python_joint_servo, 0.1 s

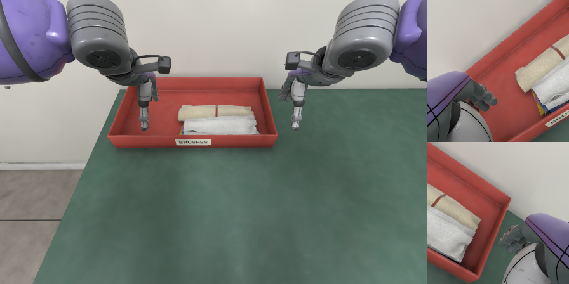R joints 136 53 -122 120 69 -63 76, 474 -188 224, -15 1 -99, 99 -5 -15, 96, tips 15 -13 123, 21 105 124, 4 106 126, -13 107 121. L joints 125 48 -109 119 66 -76 77, 474 159 223, -16 8 -98, -99 -6 16, 96, tips 15 12 123, 21 -106 124, 4 -107 125, -13 -107 122. Torso joints 472. Base. Head 0 54. Camera 139 0 551, 59 0 -81, 0 -100 0
right.servo_j([2.377, 0.928, -2.134, 2.098, 1.202, -1.102, 1.320])
right.gripper.move(0.096)
right.move_thumb(0.015, -0.013, 0.123)
right.move_index(0.021, 0.105, 0.124)
right.move_middle(0.004, 0.106, 0.126)
right.move_ring(-0.013, 0.107, 0.121)
left.servo_j([2.189, 0.839, -1.900, 2.083, 1.145, -1.319, 1.346])
left.gripper.move(0.096)
left.move_thumb(0.015, 0.012, 0.123)
left.move_index(0.021, -0.106, 0.124)
left.move_middle(0.004, -0.107, 0.125)
left.move_ring(-0.013, -0.107, 0.122)
torso.move(0.472)
base.move(0.000, 0.000, 0.000)
head.move(0.001, 0.944)

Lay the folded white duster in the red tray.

right.servo_j([2.401, 1.006, -2.143, 2.192, 1.150, -1.140, 1.358])
right.move_index(0.021, 0.106, 0.124)
right.move_middle(0.004, 0.107, 0.125)
left.servo_j([2.200, 0.929, -1.895, 2.186, 1.116, -1.327, 1.384])
left.move_middle(0.004, -0.106, 0.125)
head.move(-0.001, 0.944)
